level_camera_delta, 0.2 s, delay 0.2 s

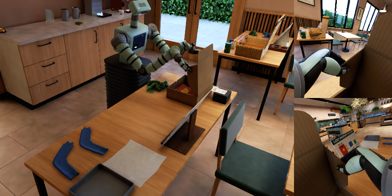R 330 680 1595, 77 56 -29, -35 0 -94, 0, tips 15 33 104, 18 45 104, 4 44 103. L 494 682 1838, 55 57 -61, -75 0 -66, 0, tips 15 -33 104, 18 -45 104, 4 -44 105. Base. Camera 968, 1 50 87, 100 -2 0

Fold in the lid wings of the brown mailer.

R499508515501500501500t500506498i499494499m500499500 L485508496500500500500t499493498i499505499m500503498 B500500500
